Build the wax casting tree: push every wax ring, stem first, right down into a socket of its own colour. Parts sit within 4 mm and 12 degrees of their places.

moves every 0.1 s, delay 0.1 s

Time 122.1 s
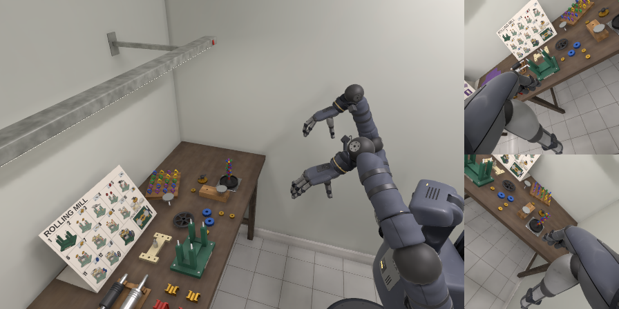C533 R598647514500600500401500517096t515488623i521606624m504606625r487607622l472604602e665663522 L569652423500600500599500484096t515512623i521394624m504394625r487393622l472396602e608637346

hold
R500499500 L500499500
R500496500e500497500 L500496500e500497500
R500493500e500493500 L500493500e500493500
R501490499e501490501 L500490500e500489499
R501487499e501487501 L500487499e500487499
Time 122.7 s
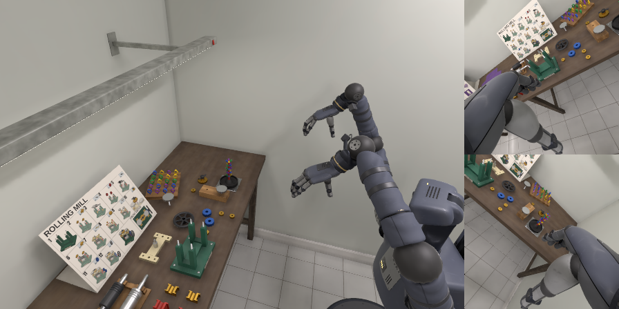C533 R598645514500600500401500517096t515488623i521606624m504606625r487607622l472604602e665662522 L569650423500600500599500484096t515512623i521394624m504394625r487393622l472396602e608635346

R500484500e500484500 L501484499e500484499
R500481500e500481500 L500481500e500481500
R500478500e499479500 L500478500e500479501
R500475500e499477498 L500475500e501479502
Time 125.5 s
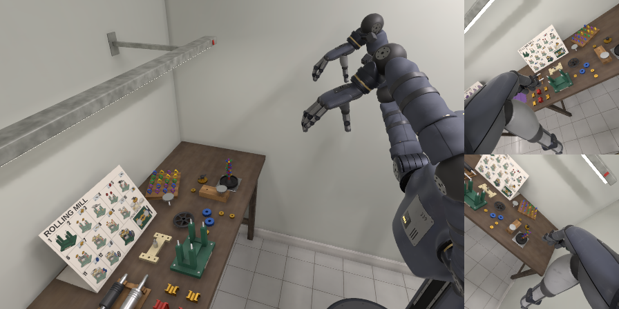C533 R598582514500600500401500517096t515488623i521606624m504606625r487607622l472604602e665600521 L569588423500600500599500484096t515512623i521394624m504394625r487393622l472396602e609574347

R500480500e500480500 L501479499e500480500
R500481500e500481500 L500480500e500480500
R500480500e500480500 L500481500e500480500
R500480500e500480500 L500480500e500480499
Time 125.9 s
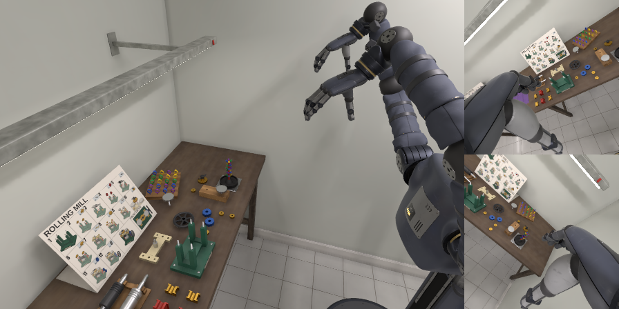C533 R598574514500600500401500517096t515488623i521606624m504606625r487607622l472604602e665591521 L569579423500600500599500484096t515512623i521394624m504394625r487393622l472396602e609565347

R500479500e500479500 L500478500e500480500
R500478499e500479500 L500478499e500479500
R501478499e500479500 L500479499e500479500
R501480500e500480500 L500480500e500480499
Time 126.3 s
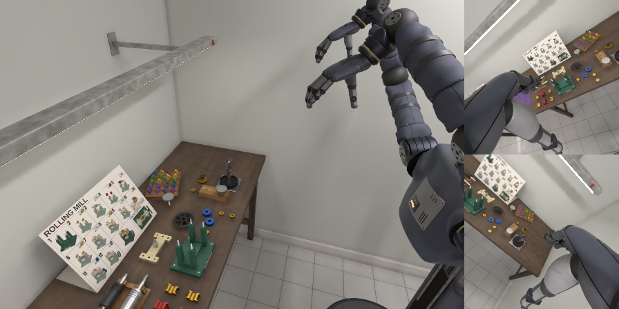C533 R598564514500600500401500517096t515488623i521606624m504606625r487607622l472604602e665582521 L569570423500600500599500484096t515512623i521394624m504394625r487393622l472396602e609556347

R500480500e500480500 L500481500e500480500
R500480500e500480500 L500480500e500480500
R500480500e500480500 L500480500e500480499
R500481499e501481501 L501481500e499480499
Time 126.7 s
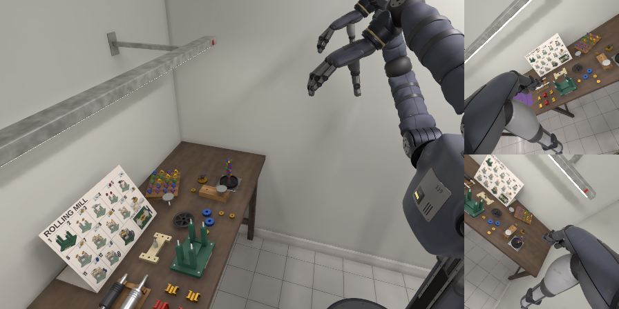C533 R598556514500600500401500517096t515488623i521606624m504606625r487607622l472604602e665573521 L569561423500600500599500484096t515512623i521394624m504394625r487393622l472396602e609547347

R500484499e501483502 L501484499e499480497
R500487500e502485503 L500487499e499482497
R500490500e501489502 L500490500e499487499
R500493500e500493500 L500493500e500493500
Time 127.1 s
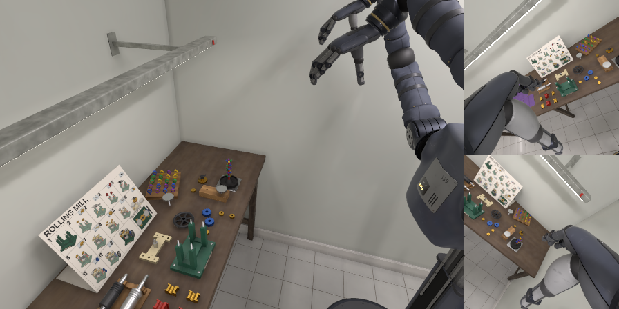C533 R598548514500600500401500517096t515488623i521606624m504606625r487607622l472604602e665565522 L569554423500600500599500484096t515512623i521394624m504394625r487393622l472396602e608539346

R500496500e500496500 L500496500e500497500
hold
hold
hold
